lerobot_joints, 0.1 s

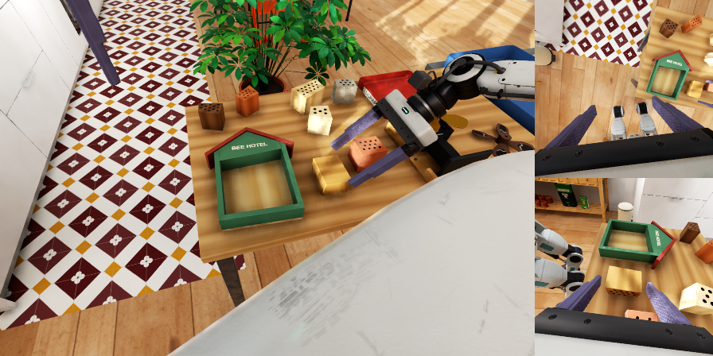R joints 85 100 -108 98 -42 60 -90, 358 -407 825, 26 66 -71, 91 -40 -3, 104. L joints 126 9 -98 71 -56 100 -118, 453 20 1112, 0 0 -100, 0 -100 0, 128. Torso joints 304. Base. Head -34 52. Camera 132 -42 1266, 51 -35 -79, -56 -83 0
{"right_j1.pos": 85.2, "right_j2.pos": 100.0, "right_j3.pos": -108.2, "right_j4.pos": 98.2, "right_j5.pos": -42.5, "right_j6.pos": 59.8, "right_j7.pos": -90.5, "right_grip.pos": 81, "left_j1.pos": 126.0, "left_j2.pos": 9.4, "left_j3.pos": -97.9, "left_j4.pos": 71.1, "left_j5.pos": -55.8, "left_j6.pos": 99.9, "left_j7.pos": -117.7, "left_grip.pos": 100, "t1.pos": 304.1, "forward.pos": 0.0, "left.pos": 0.0, "turn_left.pos": 0.0, "pan.pos": -34.1, "tilt.pos": 52.0}

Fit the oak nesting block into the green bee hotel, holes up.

{"right_j1.pos": 85.0, "right_j2.pos": 99.6, "right_j3.pos": -108.4, "right_j4.pos": 98.2, "right_j5.pos": -42.4, "right_j6.pos": 59.3, "right_j7.pos": -90.5, "right_grip.pos": 81, "left_j1.pos": 125.9, "left_j2.pos": 9.4, "left_j3.pos": -97.9, "left_j4.pos": 71.1, "left_j5.pos": -55.8, "left_j6.pos": 99.9, "left_j7.pos": -117.7, "left_grip.pos": 100, "t1.pos": 304.1, "forward.pos": 0.0, "left.pos": 0.0, "turn_left.pos": 0.0, "pan.pos": -34.0, "tilt.pos": 51.9}
